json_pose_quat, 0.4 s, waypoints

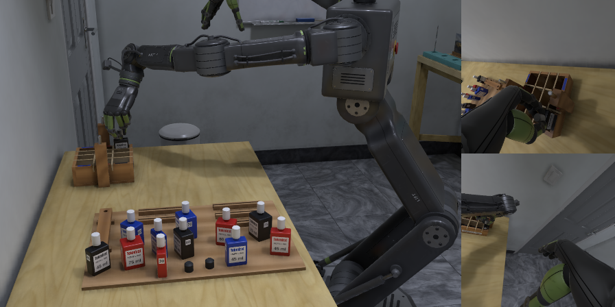R 424 52 386, 0 0 -100, 100 0 0, 96, tips 15 -12 123, 21 106 124, 4 106 125, -13 107 122, -28 104 102. L 644 304 104, -4 -14 -99, -15 -98 15, 9, tips 16 -37 123, 23 -61 125, 7 -59 124, -10 -43 56, -22 -42 51. Base. Camera -165 1526 611, 33 -87 -37, -93 -36 0
{"right": {"position": [0.424, 0.052, 0.386], "rotation": [0.000, 0.707, 0.707, -0.001], "gripper": 0.096, "thumb": [0.015, -0.012, 0.123], "index": [0.021, 0.106, 0.124], "middle": [0.004, 0.106, 0.125], "ring": [-0.013, 0.107, 0.122], "little": [-0.028, 0.104, 0.102]}, "left": {"position": [0.644, 0.304, 0.104], "rotation": [0.073, 0.994, -0.078, -0.014], "gripper": 0.009, "thumb": [0.016, -0.037, 0.123], "index": [0.023, -0.061, 0.125], "middle": [0.007, -0.059, 0.124], "ring": [-0.010, -0.043, 0.056], "little": [-0.022, -0.042, 0.051]}, "base": [0.000, 0.000, 0.000]}

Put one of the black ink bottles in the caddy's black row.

{"left": {"position": [0.644, 0.304, 0.092], "rotation": [0.078, 0.994, -0.072, -0.010], "gripper": 0.000, "thumb": [0.016, -0.045, 0.120], "index": [0.023, -0.056, 0.123], "middle": [0.006, -0.056, 0.123], "little": [-0.021, -0.041, 0.052]}, "base": [0.000, 0.001, 0.000]}
